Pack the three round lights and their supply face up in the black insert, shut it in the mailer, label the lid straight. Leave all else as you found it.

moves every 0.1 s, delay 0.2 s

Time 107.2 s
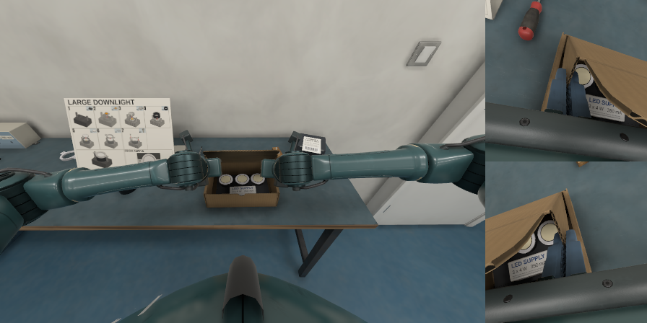C541 R526595352500568573600505495003e599542301 L471595351500568573600495506003e398558295 E500541

hold
R501499501500501501513
hold
R500500500499500500500
hold
R500493493499500501500 L498504500499500500500
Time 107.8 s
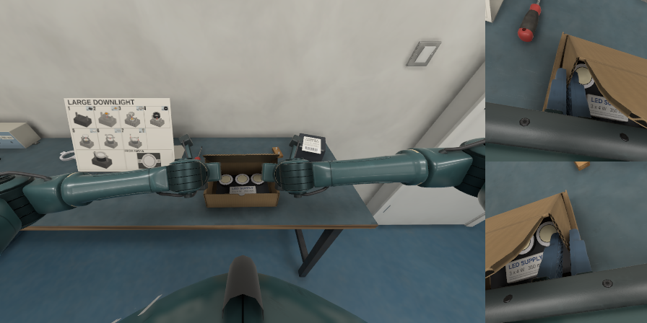C541 R527595352500568574600505495016e599542301 L471595351500567574600495505003e397559295 E500541

R501481480499500502500
R506476475494500509514e522486485
R512481481486500519500
R517487489480500529500
R517491493477500533500
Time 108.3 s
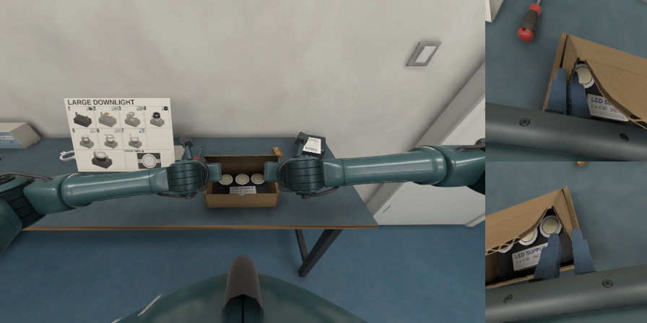C541 R528589344494572569599513495023e608539294 L471596351500567574600495505003e398559295 E500541

R512490496476500535500
R506490498475500536500
R501489499475500536500
R497488500475500536500
R494488500476500536500
